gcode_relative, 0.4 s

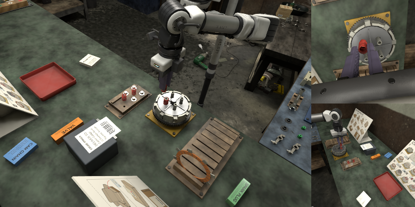R 704 29 156, 0 0 -100, -95 30 0, 16. Base. Camera 1192 152 610, -64 -20 -74, -36 93 7

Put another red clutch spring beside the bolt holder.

G91 G1 X27.2 Y-101.2 Z-10.1 A0.0 B0.0 C0.0 S0.4
